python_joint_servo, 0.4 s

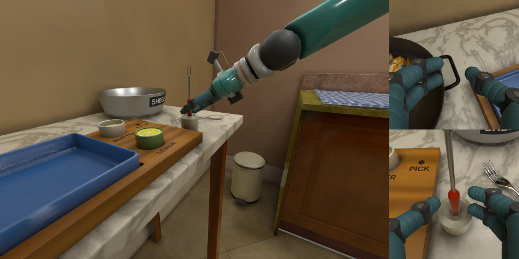R joints 62 106 -80 122 -165 12 -8, 491 -379 971, 79 26 -56, 32 -95 0, 32, tips 0 -25 146, 12 24 147, -12 24 147. L joints 58 63 -19 136 54 -97 148, 480 214 1118, 76 -10 -64, -12 -99 1, 25, tips 0 22 146, 12 -21 147, -12 -21 147. Torso joints 478. Base. Head -46 20. Camera 173 -67 1073, 65 -67 -34, -72 -70 0
right.servo_j([1.085, 1.850, -1.390, 2.133, -2.873, 0.203, -0.136])
right.gripper.move(0.032)
right.move_thumb(0.000, -0.025, 0.146)
right.move_index(0.012, 0.024, 0.147)
right.move_middle(-0.012, 0.024, 0.147)
left.servo_j([1.012, 1.107, -0.331, 2.371, 0.939, -1.688, 2.585])
left.gripper.move(0.025)
left.move_thumb(0.000, 0.022, 0.146)
left.move_index(0.012, -0.021, 0.147)
left.move_middle(-0.012, -0.021, 0.147)
torso.move(0.478)
base.move(0.000, 0.000, 0.000)
head.move(-0.801, 0.352)

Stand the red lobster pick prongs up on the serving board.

right.servo_j([1.086, 1.850, -1.391, 2.135, -2.874, 0.204, -0.135])
right.gripper.move(0.022)
right.move_thumb(0.000, -0.020, 0.146)
right.move_index(0.012, 0.019, 0.147)
right.move_middle(-0.012, 0.019, 0.147)
left.gripper.move(0.026)
